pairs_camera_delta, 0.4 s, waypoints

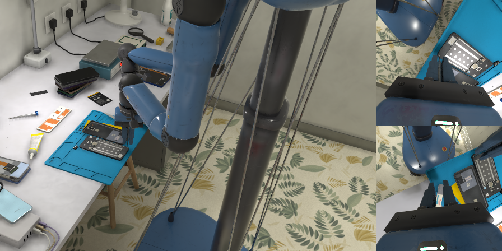R -200 -50 1609, 10 98 19, -49 22 -85, 22. L -212 49 1488, -13 80 59, -99 -5 -15, 13. Base. Camera 989, 13 -80 -59

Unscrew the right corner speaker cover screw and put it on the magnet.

R: position x=+0 y=+0 z=+0 | L: position x=-1 y=+1 z=+0 rotation rx=-7.0 ry=+41.2 rz=+30.6 | base forward=+0 left=+0 turn_left=+0.0
